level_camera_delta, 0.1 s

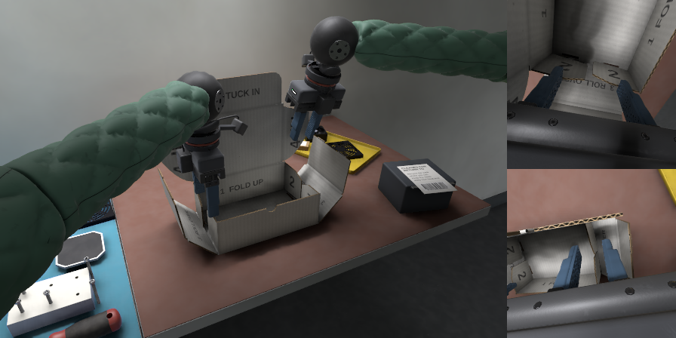R 108 335 730, -20 97 16, 89 11 45, 30. L -95 411 589, -1 100 1, 42 1 -91, 75. Base. Camera 1317, 0 50 86, 100 0 0

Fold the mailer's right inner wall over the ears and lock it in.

R549500515486499505500 L501508501499500499501 B500500500
